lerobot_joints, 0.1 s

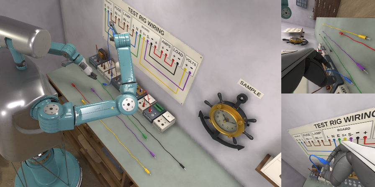R joints 92 25 -48 95 74 -74 87, 550 4 451, -8 82 -56, 99 0 -15, 1, tips 17 34 106, 19 56 108, 6 44 64. L joints 53 46 -57 124 53 -57 -34, 474 101 135, 56 0 -83, -1 100 0, 16, tips 15 -25 124, 16 -69 125, 6 -43 74. Torso joints 297. Base. Camera -82 -793 1136, 52 44 -73, 74 -65 13
{"right_j1.pos": 91.7, "right_j2.pos": 25.2, "right_j3.pos": -47.6, "right_j4.pos": 95.0, "right_j5.pos": 73.7, "right_j6.pos": -74.1, "right_j7.pos": 87.4, "right_grip.pos": 1, "right_thumb_x.pos": 17.5, "right_thumb_y.pos": 34.5, "right_thumb_z.pos": 105.9, "right_index_x.pos": 18.5, "right_index_y.pos": 56.1, "right_index_z.pos": 108.1, "right_middle_x.pos": 6.4, "right_middle_y.pos": 44.4, "right_middle_z.pos": 64.1, "left_j1.pos": 53.4, "left_j2.pos": 46.5, "left_j3.pos": -56.8, "left_j4.pos": 124.0, "left_j5.pos": 53.3, "left_j6.pos": -56.6, "left_j7.pos": -33.7, "left_grip.pos": 17, "left_thumb_x.pos": 14.6, "left_thumb_y.pos": -24.9, "left_thumb_z.pos": 124.3, "left_index_x.pos": 15.7, "left_index_y.pos": -68.6, "left_index_z.pos": 125.0, "left_middle_x.pos": 6.4, "left_middle_y.pos": -43.1, "left_middle_z.pos": 73.9, "t1.pos": 297.4, "forward.pos": 0.0, "left.pos": 0.0, "turn_left.pos": 0.0}

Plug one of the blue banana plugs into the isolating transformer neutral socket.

{"right_j1.pos": 94.3, "right_j2.pos": 20.4, "right_j3.pos": -47.6, "right_j4.pos": 92.2, "right_j5.pos": 71.9, "right_j6.pos": -73.3, "right_j7.pos": 91.4, "right_grip.pos": 0, "right_thumb_x.pos": 17.5, "right_thumb_y.pos": 37.9, "right_thumb_z.pos": 104.3, "right_index_x.pos": 19.2, "right_index_y.pos": 52.7, "right_index_z.pos": 106.3, "right_middle_x.pos": 6.4, "right_middle_y.pos": 44.4, "right_middle_z.pos": 64.1, "left_j1.pos": 53.3, "left_j2.pos": 46.4, "left_j3.pos": -56.9, "left_j4.pos": 123.9, "left_j5.pos": 53.3, "left_j6.pos": -56.5, "left_j7.pos": -33.7, "left_grip.pos": 17, "left_thumb_x.pos": 14.8, "left_thumb_y.pos": -25.0, "left_thumb_z.pos": 124.3, "left_index_x.pos": 15.6, "left_index_y.pos": -68.4, "left_index_z.pos": 124.8, "left_middle_x.pos": 6.4, "left_middle_y.pos": -43.2, "left_middle_z.pos": 73.5, "t1.pos": 297.4, "forward.pos": -0.1, "left.pos": 0.0, "turn_left.pos": 0.0}
